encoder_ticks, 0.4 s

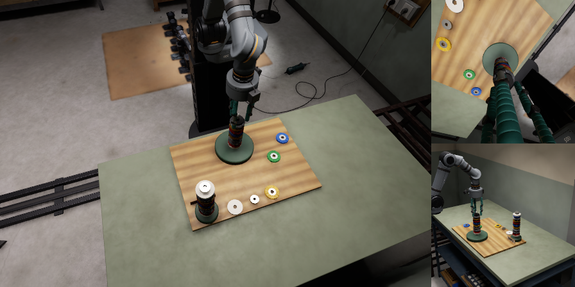R joints 41 -41 17 115 -15 55 0, 495 -103 222, 0 0 -100, -25 -97 0, 55. Torso joints 806. Base. Camera 1012 -372 914, -53 19 -83, 33 94 0
2513,1585,2242,3358,1881,2679,2046,55,806,0,0,2048

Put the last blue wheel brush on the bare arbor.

2509,1585,2232,3353,1875,2697,2044,55,807,0,0,2048
